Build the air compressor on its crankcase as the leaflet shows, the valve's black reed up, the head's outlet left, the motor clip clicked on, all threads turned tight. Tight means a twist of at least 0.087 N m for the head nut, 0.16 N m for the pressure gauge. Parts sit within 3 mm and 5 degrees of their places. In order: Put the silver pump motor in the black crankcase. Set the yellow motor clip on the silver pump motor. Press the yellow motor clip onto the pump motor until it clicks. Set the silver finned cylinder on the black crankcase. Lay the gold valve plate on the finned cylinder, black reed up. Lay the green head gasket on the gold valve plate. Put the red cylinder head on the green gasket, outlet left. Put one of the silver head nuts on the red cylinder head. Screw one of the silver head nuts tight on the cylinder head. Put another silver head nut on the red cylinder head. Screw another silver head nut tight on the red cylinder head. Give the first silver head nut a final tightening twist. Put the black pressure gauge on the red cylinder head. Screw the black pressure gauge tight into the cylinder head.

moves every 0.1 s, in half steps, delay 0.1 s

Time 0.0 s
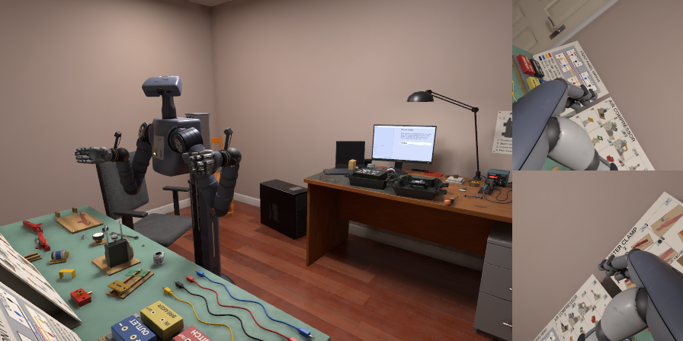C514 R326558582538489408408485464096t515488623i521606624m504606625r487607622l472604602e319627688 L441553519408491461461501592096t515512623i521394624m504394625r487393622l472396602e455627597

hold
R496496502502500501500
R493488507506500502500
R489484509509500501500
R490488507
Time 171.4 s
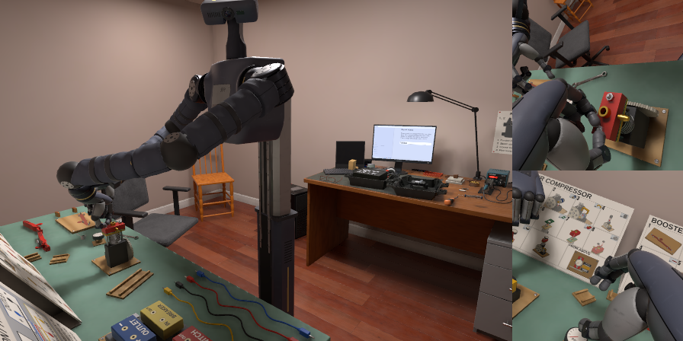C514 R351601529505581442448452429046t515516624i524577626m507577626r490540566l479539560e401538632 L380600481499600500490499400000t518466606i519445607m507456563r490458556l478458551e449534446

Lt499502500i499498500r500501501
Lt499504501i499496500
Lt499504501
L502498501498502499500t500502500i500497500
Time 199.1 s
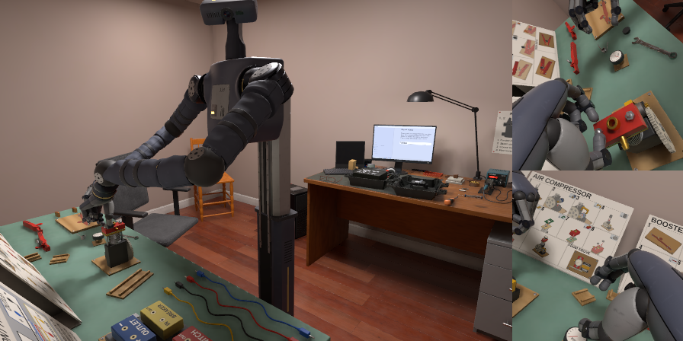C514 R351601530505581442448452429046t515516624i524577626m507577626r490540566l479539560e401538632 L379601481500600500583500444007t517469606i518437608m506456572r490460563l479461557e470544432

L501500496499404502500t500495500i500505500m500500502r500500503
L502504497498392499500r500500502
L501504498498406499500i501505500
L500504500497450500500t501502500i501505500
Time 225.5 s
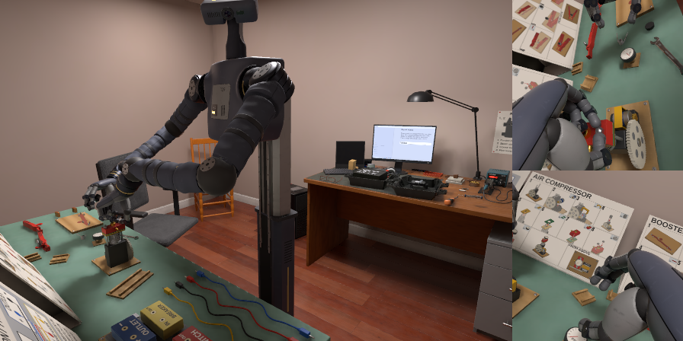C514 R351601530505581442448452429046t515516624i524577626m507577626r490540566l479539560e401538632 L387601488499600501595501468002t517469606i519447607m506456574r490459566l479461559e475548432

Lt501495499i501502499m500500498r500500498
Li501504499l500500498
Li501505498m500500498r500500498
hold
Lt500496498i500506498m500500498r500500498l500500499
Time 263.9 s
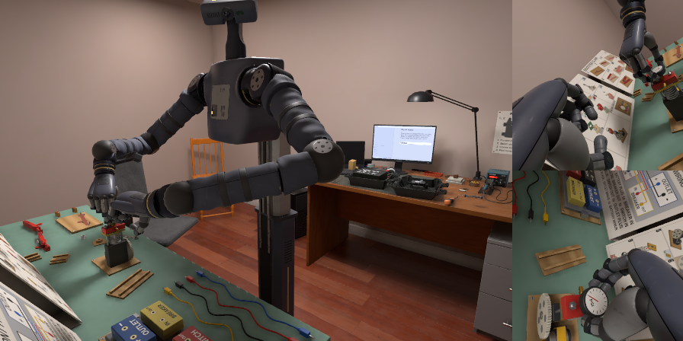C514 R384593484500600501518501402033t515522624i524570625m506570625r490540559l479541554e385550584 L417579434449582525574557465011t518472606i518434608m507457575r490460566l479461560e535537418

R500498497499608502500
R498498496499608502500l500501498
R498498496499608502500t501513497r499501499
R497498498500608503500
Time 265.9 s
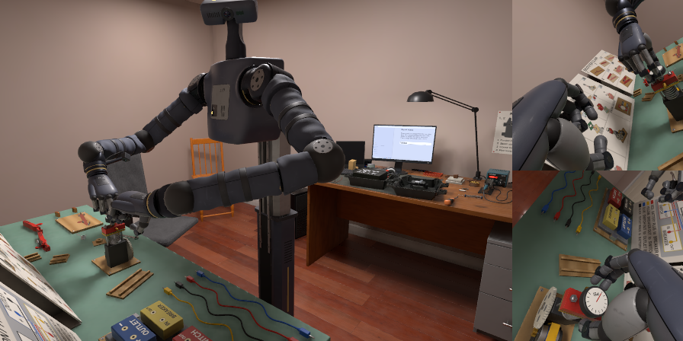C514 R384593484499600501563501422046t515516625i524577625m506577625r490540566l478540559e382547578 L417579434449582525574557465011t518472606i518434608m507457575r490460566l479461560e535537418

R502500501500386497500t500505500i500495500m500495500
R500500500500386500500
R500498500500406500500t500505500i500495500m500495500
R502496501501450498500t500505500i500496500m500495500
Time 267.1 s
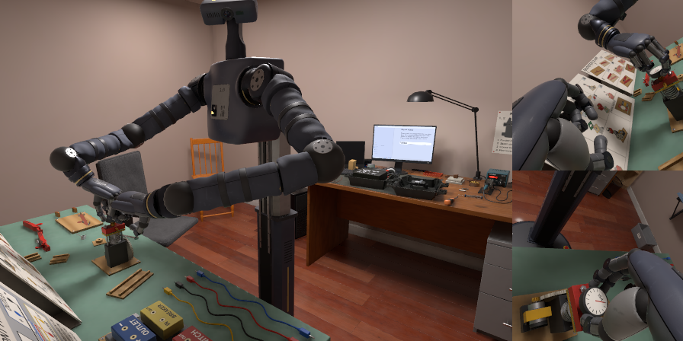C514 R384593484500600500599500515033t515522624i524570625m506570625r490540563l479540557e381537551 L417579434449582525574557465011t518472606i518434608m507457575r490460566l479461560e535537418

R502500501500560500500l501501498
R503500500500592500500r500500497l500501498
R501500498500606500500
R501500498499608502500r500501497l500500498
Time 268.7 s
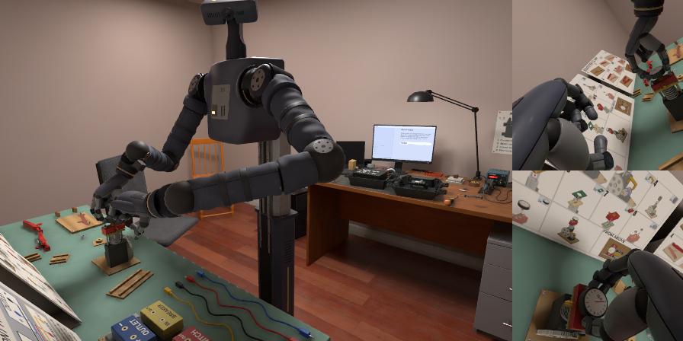C514 R384593483501600499413500451033t511521624i523569625m506569625r490542556l478542551e406567575 L417579434449582525574557465011t518472606i518434608m507457575r490460566l479461560e535537418

R498500499t508515498
hold
Rt506511498i500497499m500496498
R500500497503502500500t501503500i500499500m500499500
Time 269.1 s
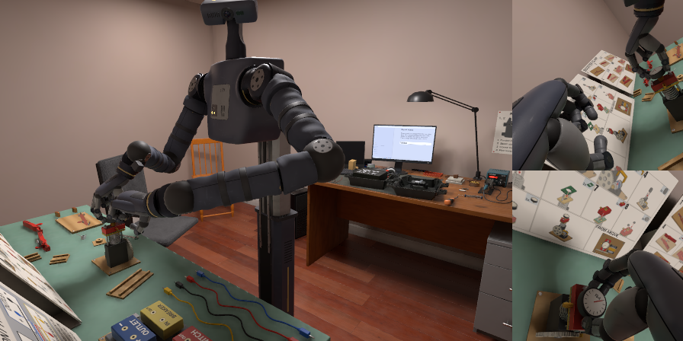C514 R384593484500600499411500455033t512521625i523568625m506568625r490543556l478542551e408568573 L417579434449582525574557464011t518472606i518434608m507457575r490460566l479461560e535537418

R500500497503504500500t499499500i500501500m500501500
R500500497502504501500t499498500i500502500m500503500
R501502498502494501500t500497500i500504500m500504500
R503502500501458498500t501497499i500506500m500506500r500499501
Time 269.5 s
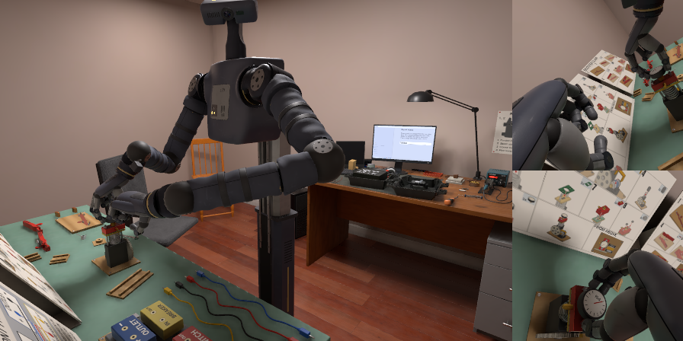C514 R384593483500600500410500456038t510518625i524570625m506570625r490543556l478542551e408568572 L417579434449582525574557465011t518472606i518434608m507457575r490460566l479461560e535537418

R503500500501420498500t503496499i500507500m500507500r500499502l500499501e447468558
R499500502500406500500t503498500r500498506l501498505
R500500503500408500500t503500500r500499504l501499504
R502500501498408499500r500499506l501498504
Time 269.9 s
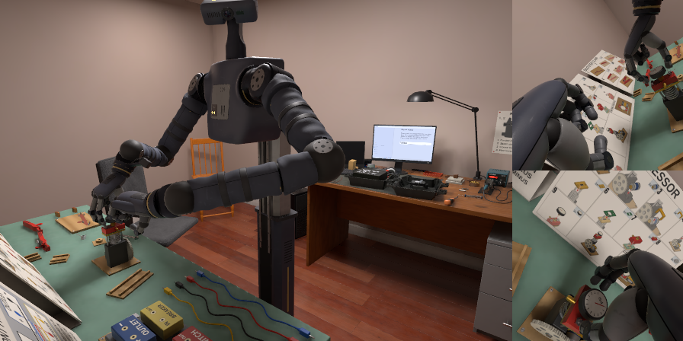C514 R384593483499600501440500420048t513514624i524577625m506577625r490541558l478540553e399563581 L417579434449582525574557465011t518472606i518434608m507457575r490460566l479461560e535537418

R502500501498416499500t501506500i500495500m500495500r500499506l501499505
R500498500498450499500
Ri500495500m500495500r500500502
Rt500499500i500495500m500495500
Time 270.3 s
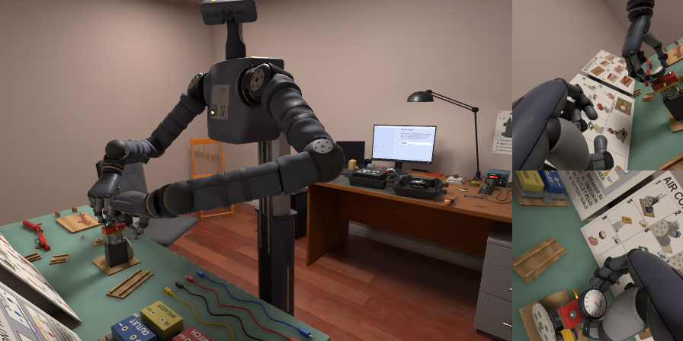C514 R385593483499600500491500400040t515518624i524573625m506573625r490540566l479539559e389554587 L417579434449582525574557465011t518472606i518434608m507457575r490460566l479461560e535537418

R499500502i500495500m500495500
Ri500495500m500495500
Ri500495500m500495500
Rt501506499i499497499m500498499
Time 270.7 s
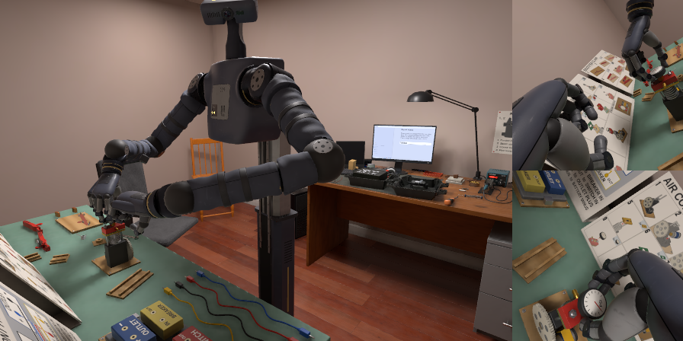C514 R384593483500600500491500400036t515517624i524569626m506569625r490540566l479539560e389554587 L417579434449582525574557465011t518472606i518434608m507457575r490460566l479461560e535537418

Rt502518497i499493498m500494497r500500497l500500498
Rt502527493i498488496m500489495
R500500503500504500500t502528493i498487496m500488495r500500497l501500497
R500500500500520500500t502528493i498485496m499486495r500500497l501501497
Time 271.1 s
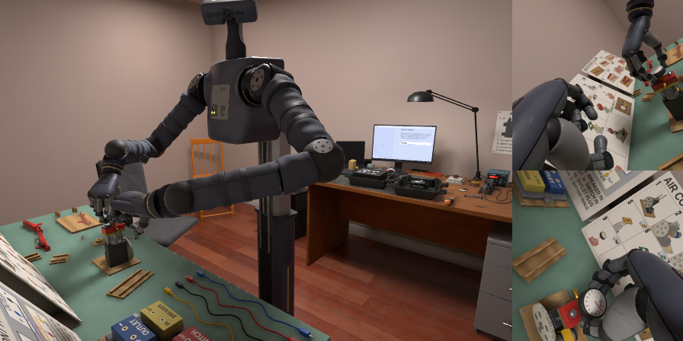C514 R384593483500600500491500400032t515521624i524567625m506567625r490540564l479539558e389554587 L417579434449582525574557465011t518472606i518434608m507457575r490460566l479461560e535537418

R500500500500536500500r500500497
R498500499500544500500r500500497l500500498
R497500500500546500500t507528492r500500497l500500498
R496500502500546500500
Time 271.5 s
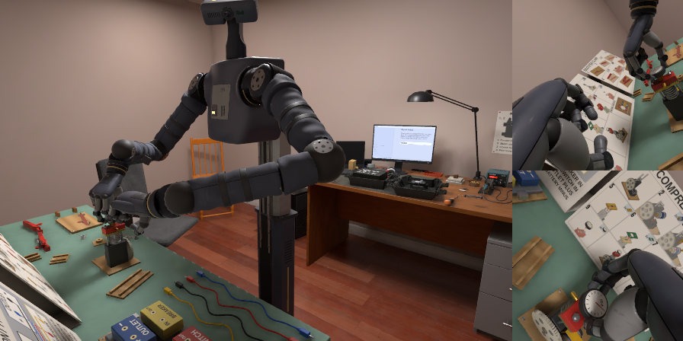C514 R385593483500600500470500405031t510521624i524566625m506568625r490540561l479540555e393557586 L417579434449582525574557465011t518472606i518434608m507457575r490460566l479461560e535537418

R497500500502546501500t510528492m500485494r500501497l500501498
R497500500502546501500
R497500500500546500500
R499500502500546500500t512528492r500501499l500501499
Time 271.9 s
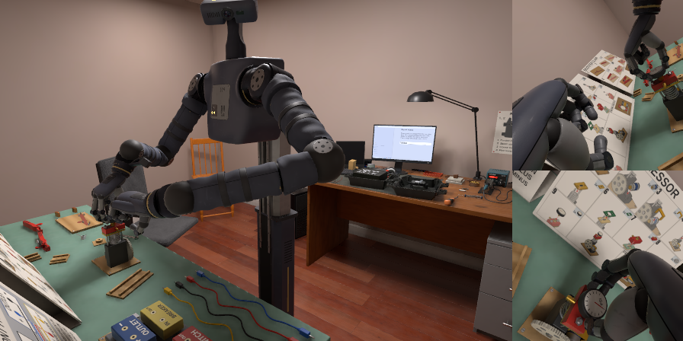C514 R384593483500600500440500420030t509521624i525565625m506567625r490541557l479540552e399563582 L417579434449582525574557465011t518472606i518434608m507457575r490460566l479461560e535537418

R500500500502546501500e523516467
R501502498502546501500t515528492i497486495m499487495r500501499l500501499
R504500498500542500500
R505500496501526498500t517529492i497485495m500491497r499502499
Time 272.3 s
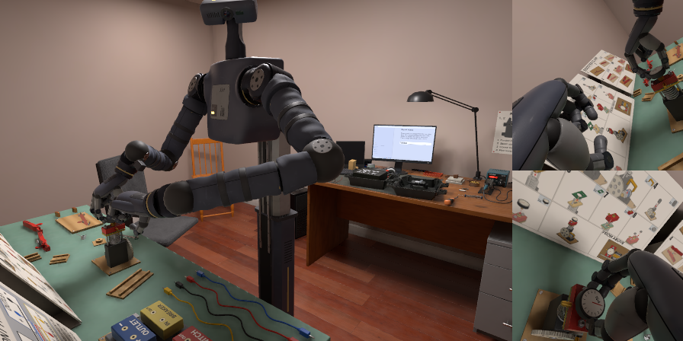C514 R383593484499600500415500448028t508522624i525566625m506563624r490542556l478542551e405566576 L416579434449582525574557464011t518472606i518434608m507457575r490460566l479461560e535537418

hold
Rt518528492i496484495
hold
R501500498500500500500t519528491
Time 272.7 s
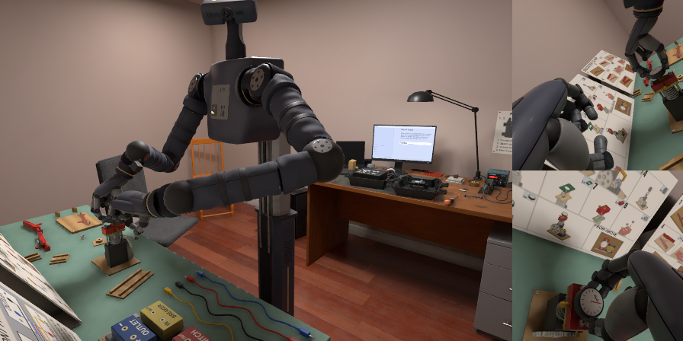C514 R383593485500600501411500454027t508523623i524567625m506563624r490543556l478542551e407567573 L416579434449582525574557464011t518472606i518434608m507457575r490460566l479461560e535537418

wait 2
Ri498482494m499496499
hold
Rt510517496i499489497m500498499
Rt502503500i500498500m501501500
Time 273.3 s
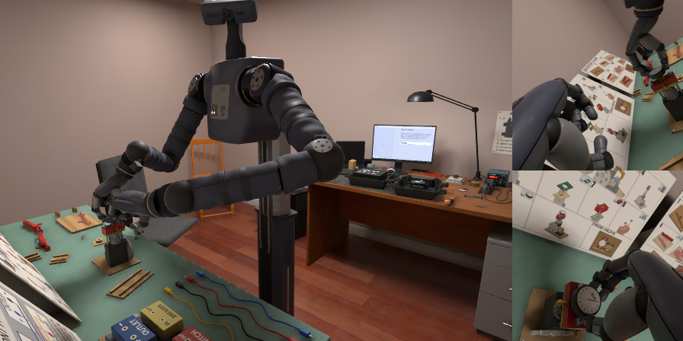C514 R383593486499600501411500455025t512523624i523567625m505559623r490543556l478542551e406567574 L417579434449582525574557464011t518472606i518434608m507457575r490460566l479461560e535537418

Rt500499500i500501500m501502500
Rt501498500i499503500m500504500
Rt502497500i499504500m500504500
R503500495t503496500i500506500m500509501r500499501l500499501
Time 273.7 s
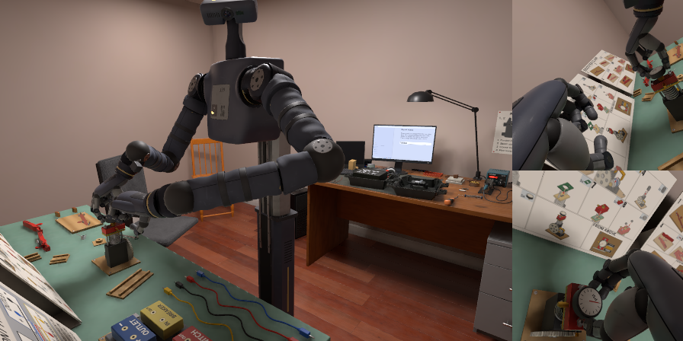C514 R383593485500600501411500455032t510519624i523569626m506563623r490543556l478542551e407567574 L417579434449582525574557465011t518472606i518434608m507457575r490460566l479461560e535537418

Rt504491500i501510500m501518501r500499502
Rt504491500m501517501r500498506l501498505 L499500502
Rt502497500m500509501r500499504l501499503
Rm500501501r500499507l501498504
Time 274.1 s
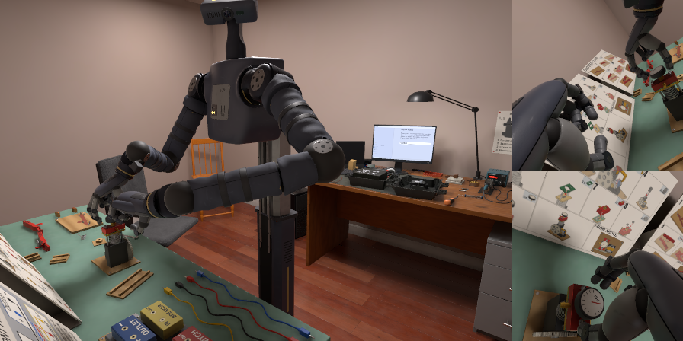C514 R383593484500600501411500455055t515510624i524579626m507581624r490541560l478540554e407567573 L417579434449582525574557465011t518472606i518434608m507457575r490460566l479461560e535537418

R501496498t500503501l501499503
R505486496t500502500r500499503
R506472495t500501500r500500502l500500502
R505458496
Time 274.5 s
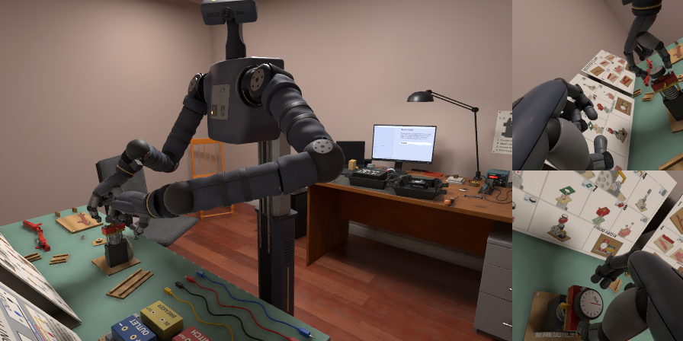C514 R384591484500600501411500454052t515513624i524580626m506580625r490540565l479539558e406567573 L417579434449582525574557465011t518472606i518434608m507457575r490460566l479461560e535537418

R501450506498496499500
R495448524492490497500l500501501
R488458548488482496500
R484472577483472493500 L500498503
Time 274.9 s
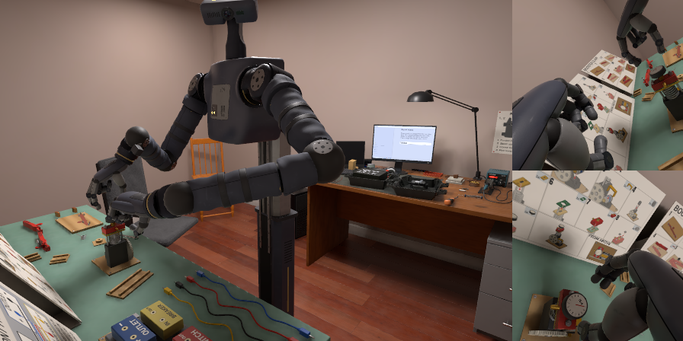C514 R384581485501600498413500452052t515513624i524580626m506580625r490540566l478539559e404566573 L417579434449582525574557465011t518472606i518434608m507457575r490460566l479461560e535537418

R481484602480468491500l501500500 L500498503
R479492615478466489500e497452677
R479498613481466489500e501428675
R481502599484470488500
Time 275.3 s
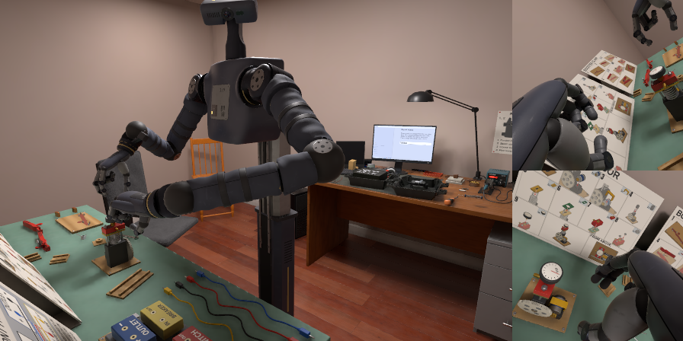C514 R379577508510598484428496431052t515513624i524580626m507580625r490540566l479539559e402561603 L417579434449582525574557464011t518472606i518434608m507457575r490460566l479461560e535537418

R484506582485472490500
R485510566488476489500
R490508549490482490500
R491508533493488493500
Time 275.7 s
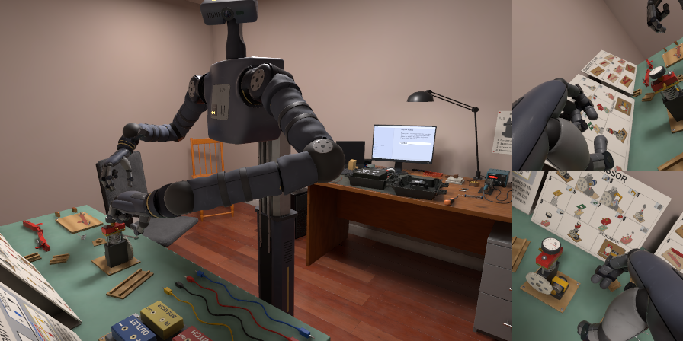C514 R376578524521595478442493419052t515513624i524580626m506580625r490540566l479539559e403543630 L417579434449582525574557465011t518472606i518434608m507457575r490460566l479461560e535537418

R495506521495492497500
R499502509497496498500
R500500503 L500500500
hold
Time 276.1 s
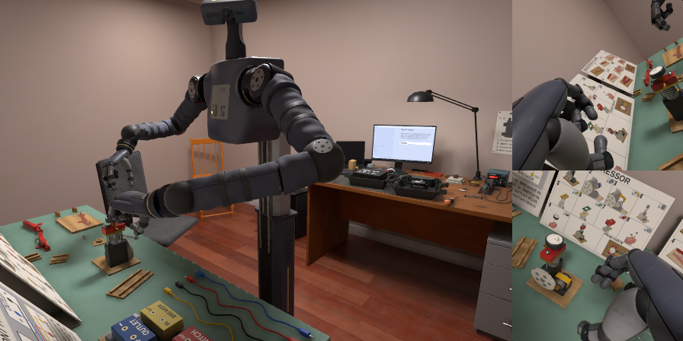C514 R376579528525594475446492416052t515513624i524580626m507580625r490540566l479539559e404536636 L417579434449582525574557465011t518472606i518434608m507457575r490460566l479461560e535537418

hold
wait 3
R501500498
hold
hold
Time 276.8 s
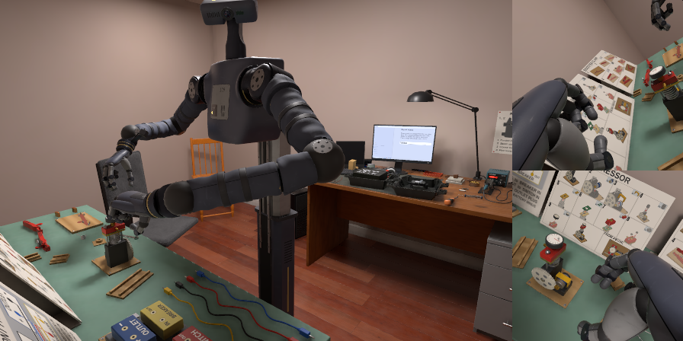C514 R376579528525594475446492416052t515513624i524580626m507580625r490540566l479539559e404536636 L417579434449582525574557465011t518472606i518434608m507457575r490460566l479461560e535537418

hold
hold
hold
hold
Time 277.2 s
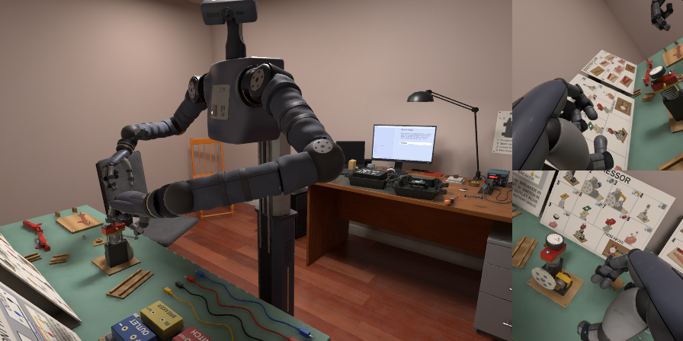C514 R376579528525594475446492416052t515513624i524580626m507580625r490540566l479539559e404536636 L417579434449582525574557465011t518472606i518434608m507457575r490460566l479461560e535537418

hold
hold
hold
hold
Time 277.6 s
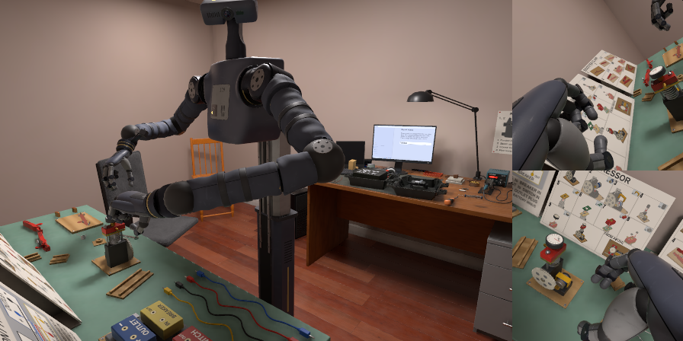C514 R376579528525594475446492416052t515513624i524580626m506580625r490540566l479539559e404536636 L417579434449582525574557465011t518472606i518434608m507457575r490460566l479461560e535537418

done
